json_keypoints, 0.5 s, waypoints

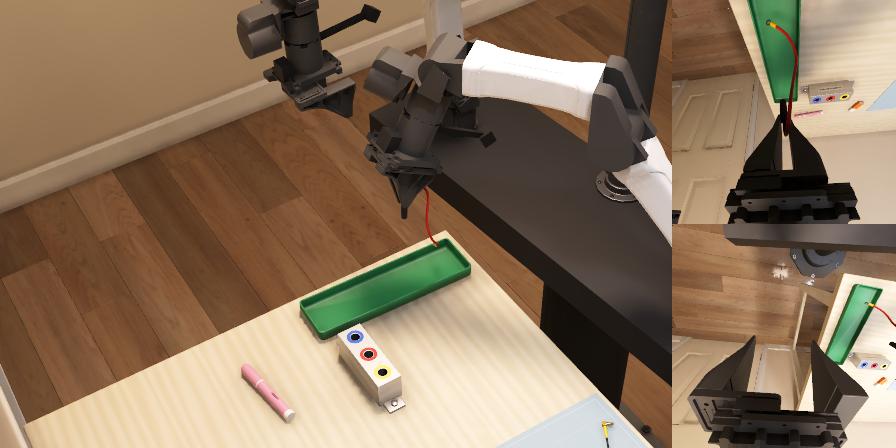R 302 -324 222, -1 5 -100, 7 100 5, 75. L 337 -93 187, 48 -6 -87, 13 99 0, 8. Camera 1085 915 1346, -38 -62 -69, -81 58 -7
{"right": {"points": [303.2, -329.9, 341.5, 298.4, -371.3, 219.4, 304.7, -276.7, 224.0]}, "left": {"points": [279.3, -85.9, 291.9, 339.3, -79.2, 187.2, 335.5, -107.4, 187.1]}}

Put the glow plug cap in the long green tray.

{"left": {"points": [295.8, -94.9, 192.7, 370.1, -89.1, 98.1, 368.1, -108.9, 97.4]}}
